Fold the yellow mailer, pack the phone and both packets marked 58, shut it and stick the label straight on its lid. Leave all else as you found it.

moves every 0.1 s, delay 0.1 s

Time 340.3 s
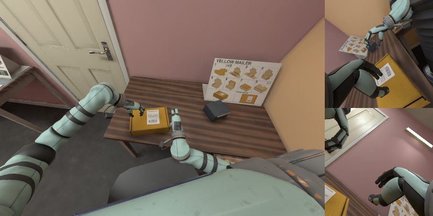C555 R515626324491558581506419558030t513518604i518561605m503560605e588623251 L467626324500600500403500475030t513482604i518440605m504439605e400597266 E486552

done
